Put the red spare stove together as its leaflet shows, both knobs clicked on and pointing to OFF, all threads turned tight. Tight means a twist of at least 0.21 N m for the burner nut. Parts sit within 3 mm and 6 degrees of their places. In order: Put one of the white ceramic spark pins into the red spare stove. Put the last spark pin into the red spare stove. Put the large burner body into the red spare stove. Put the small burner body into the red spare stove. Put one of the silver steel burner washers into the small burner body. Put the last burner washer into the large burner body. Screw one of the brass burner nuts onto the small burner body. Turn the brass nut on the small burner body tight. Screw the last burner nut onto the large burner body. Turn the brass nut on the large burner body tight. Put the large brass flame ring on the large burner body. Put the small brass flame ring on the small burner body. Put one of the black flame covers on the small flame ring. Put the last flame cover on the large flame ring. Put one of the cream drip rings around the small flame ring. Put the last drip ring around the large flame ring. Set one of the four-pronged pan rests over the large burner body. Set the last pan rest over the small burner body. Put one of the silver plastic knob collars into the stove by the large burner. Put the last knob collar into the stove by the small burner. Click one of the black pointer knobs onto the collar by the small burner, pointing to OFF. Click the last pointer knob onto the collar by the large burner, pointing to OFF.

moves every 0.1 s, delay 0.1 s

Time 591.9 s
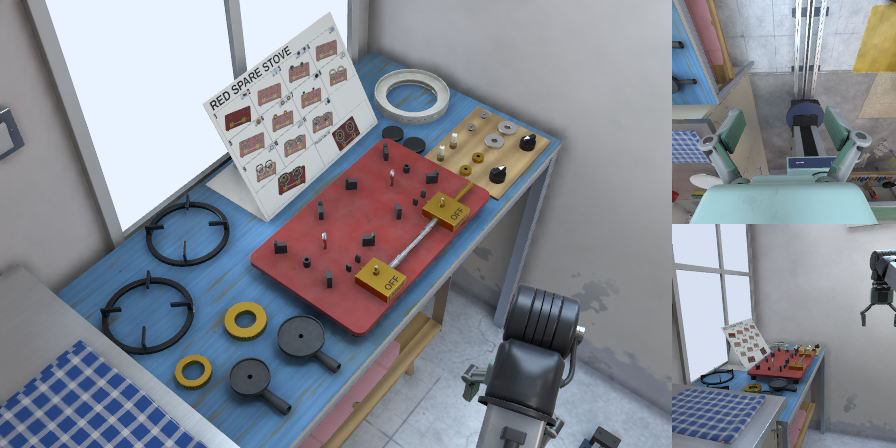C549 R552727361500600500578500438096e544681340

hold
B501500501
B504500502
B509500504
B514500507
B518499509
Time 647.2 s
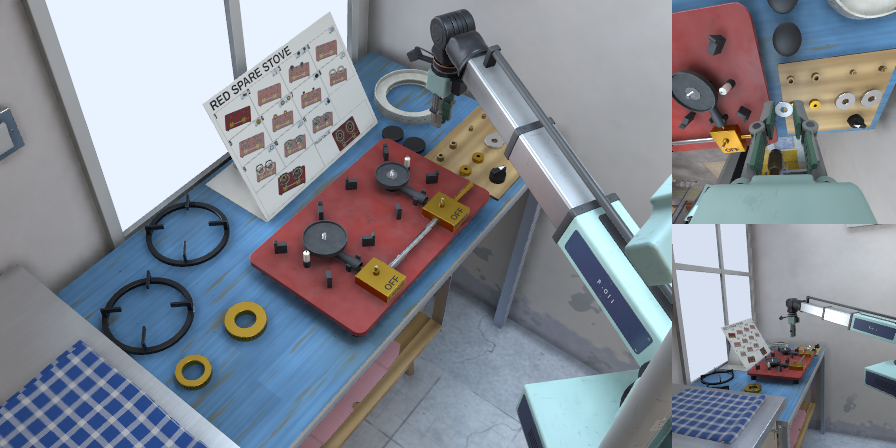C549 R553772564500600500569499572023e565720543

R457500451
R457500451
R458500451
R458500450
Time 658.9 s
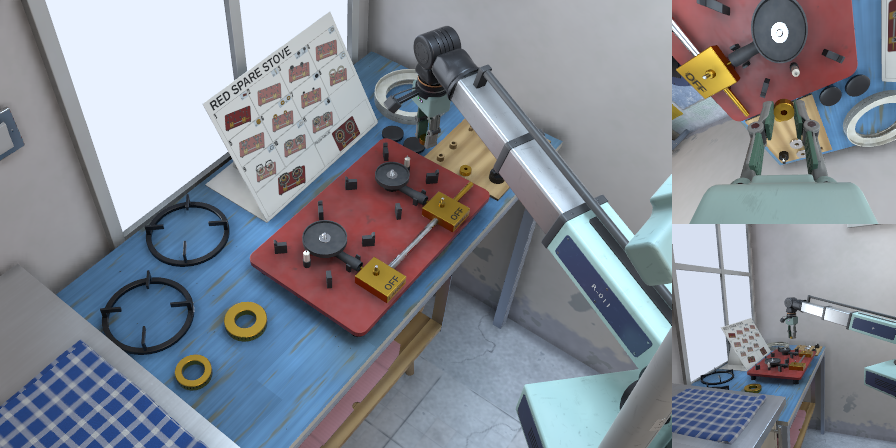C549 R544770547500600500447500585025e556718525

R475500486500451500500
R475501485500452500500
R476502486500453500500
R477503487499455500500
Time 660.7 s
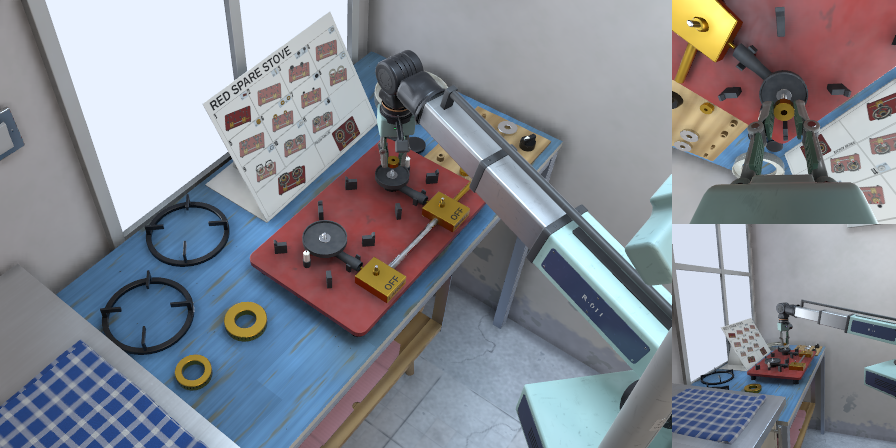C549 R527778537500600500401500490025e542726517

R500512500
R500510500
R500507500
R500504500
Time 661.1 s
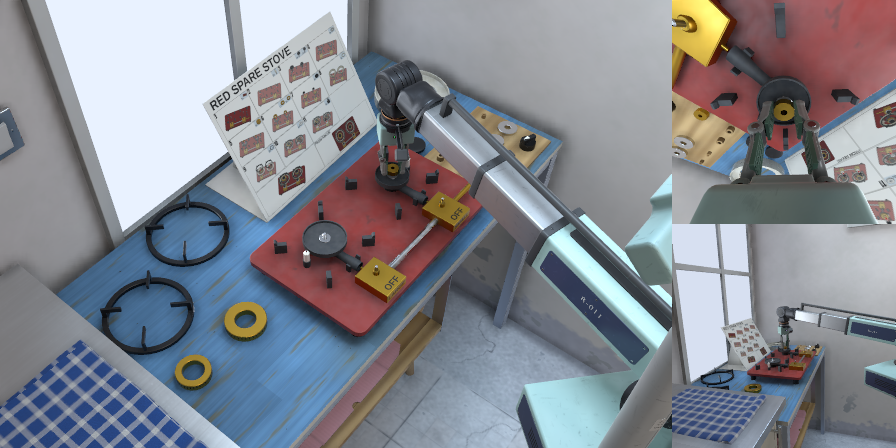C549 R527783537500600500401500490025e542730517

hold
hold
R500502500500523500500
R500502500500547500500
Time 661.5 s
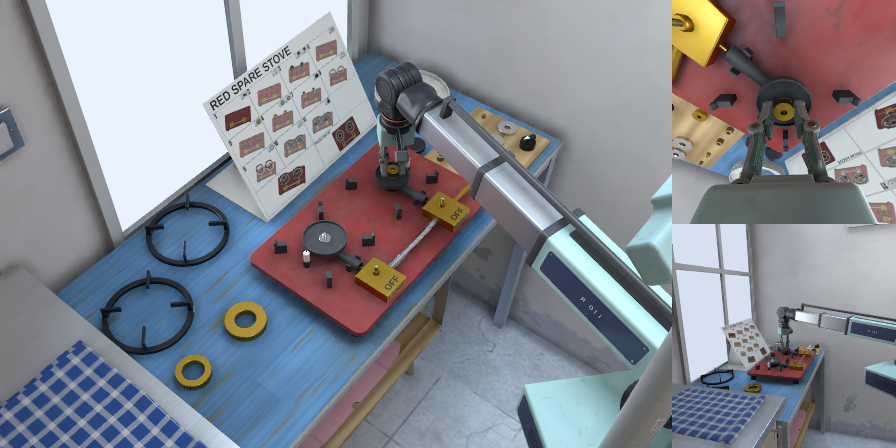C549 R527784537500600500400500491025e542731517

R500502500500565500500
R500502500500570500500
R500502500500571500500
R500501500500572500500
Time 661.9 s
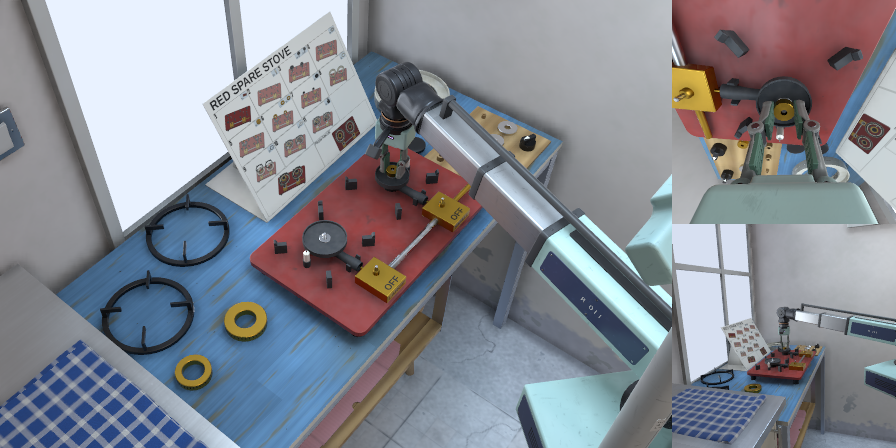C549 R527784537500600500419500559025e542731517

R500501500500572500500
R500501500500572500500
R500501500500572500500
R500501500500572500500
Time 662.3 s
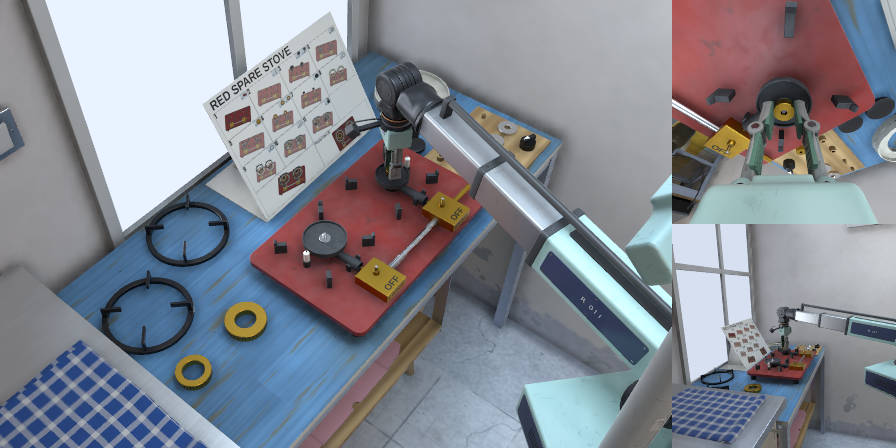C549 R527784537500600500490500600025e542731517

R500501500500572500500
R500501499500572500500
R500501499500572500500
R500501499500572500500
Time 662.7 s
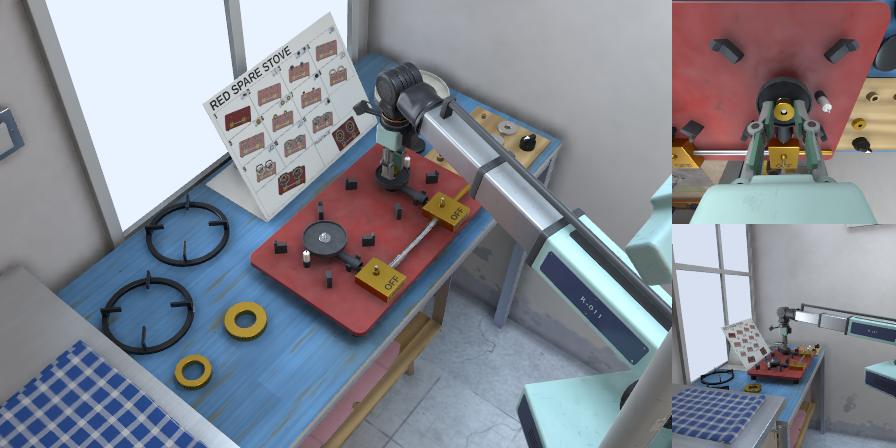C549 R527784537500600500568500573025e542731517

R500501499500572500500
R500501499500572500500
R500501499500572500500
R500501499500572500500
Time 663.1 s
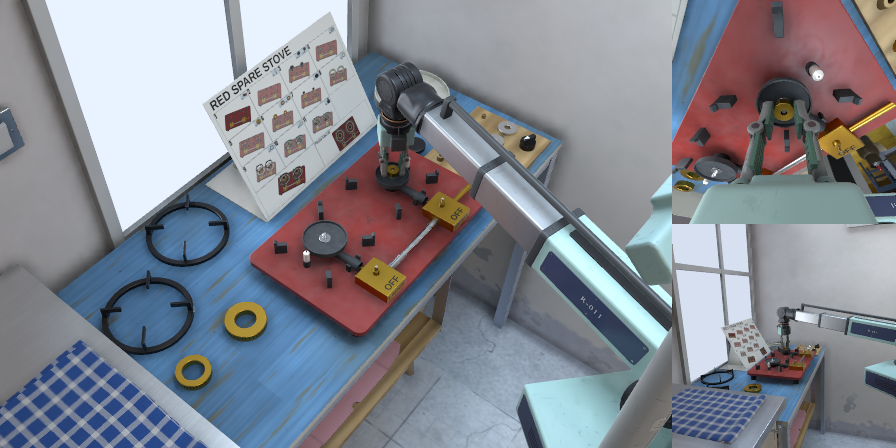C549 R527784537500600500600500497025e542731517

R500501499500572500500
R500501499500572500500
R500501499500572500500
R500501499500572500500
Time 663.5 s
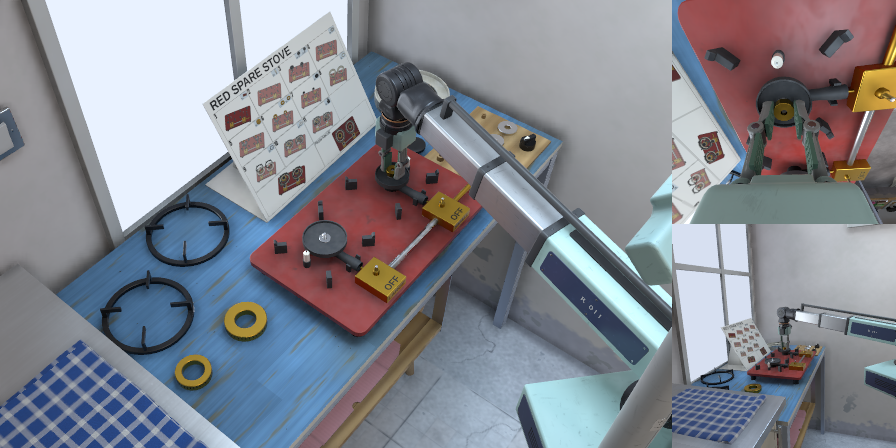C549 R527784537500600500564500423025e542731517

R500501499500572500500
R500501499500572500500
R500501500500572500500
R500501500500568500500
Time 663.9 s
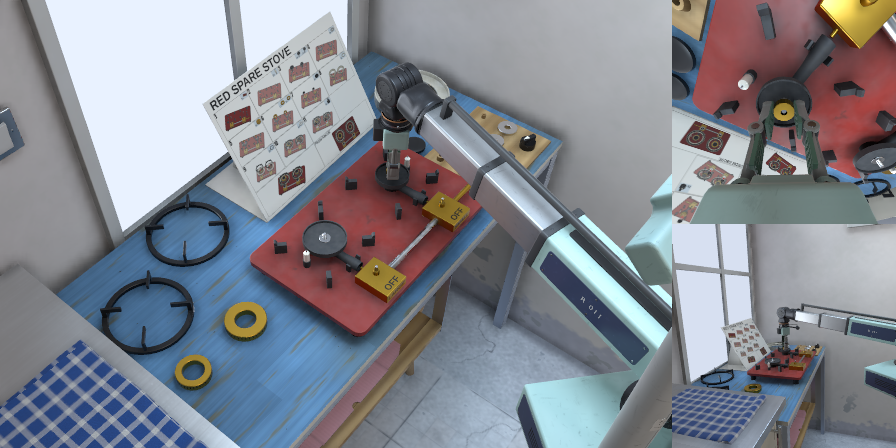C549 R527784537500600500485500401025e542731517

R500501500500548500500
R500501500500525500500
R500501500500509500500
hold
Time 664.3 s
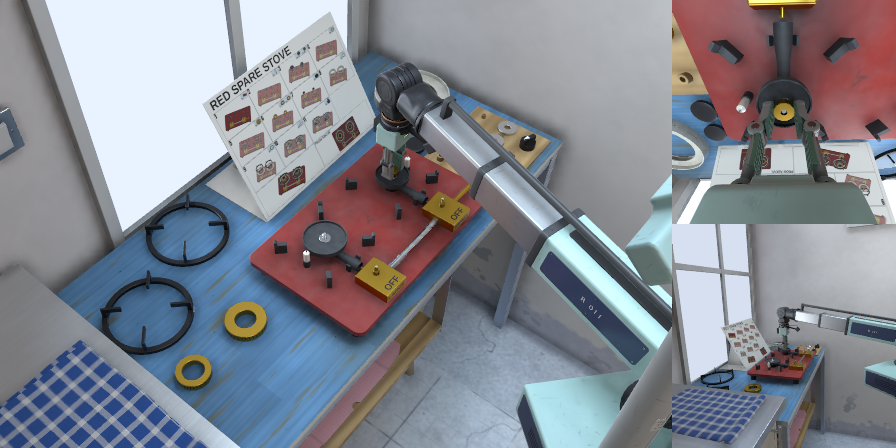C549 R527784537500600500438500422025e542731517

hold
hold
R500501500500500500511
hold
hold
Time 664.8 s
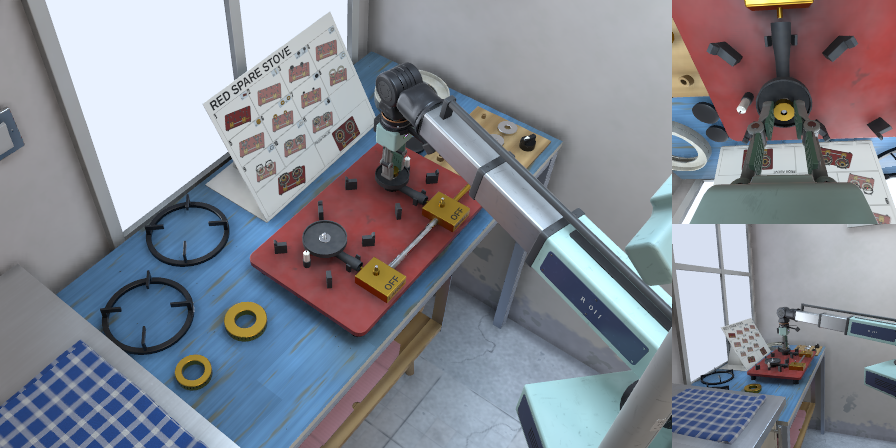C549 R527784537500600500436500423025e542731517

R500500500500499500500
hold
hold
R500500500500487500500
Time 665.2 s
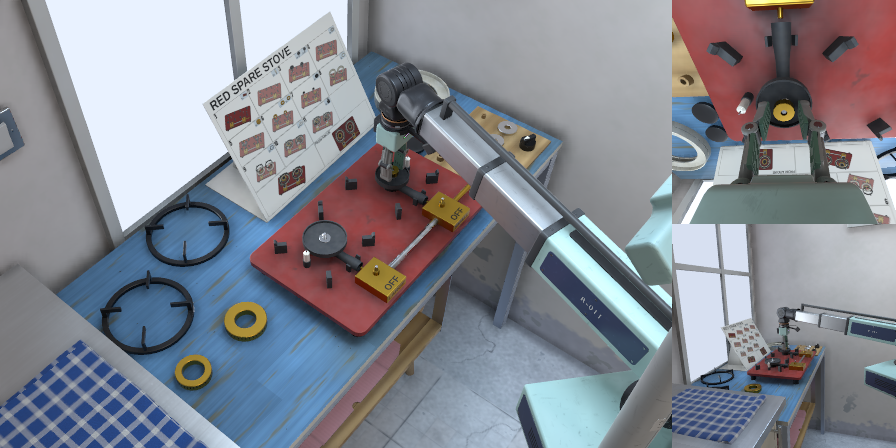C549 R527784537500600500437500422036e542731517

R500500500500465500500
R500500500500445500500
R500500500500434500500
R500500500500430500500
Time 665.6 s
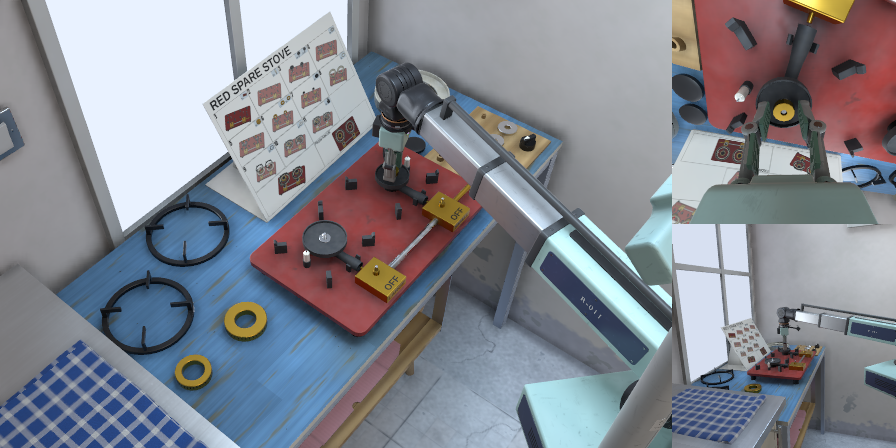C549 R527784537500600500474500403036e542731517

R500500500500429500500
R500500500500428500500
R500500500500429500500
R500500500500429500500
